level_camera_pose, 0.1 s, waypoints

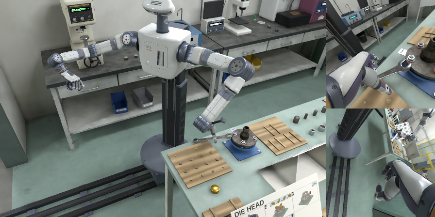R -569 913 1363, -5 97 -25, 98 0 -18, 22, tips 16 21 107, 17 72 108, 7 44 74, -10 40 66, -22 39 60. L 287 1012 1067, 39 92 2, -7 6 -100, 68, tips 15 10 124, 15 -103 124, 6 -43 74, -10 -40 66, -21 -39 59. Base. Camera 1906, 0 61 79, 100 1 0
R358728591495597475598500482022t500500500i500500500m500500500r500500500l500500500 L572753517539592502493506400068t500500500i500500500m500500500r500500500l500500500 B500500500

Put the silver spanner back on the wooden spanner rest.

R358728591495597476598500482023t500500501i500501500 L571753517538592502492506401063t500497501i500503501r500500499
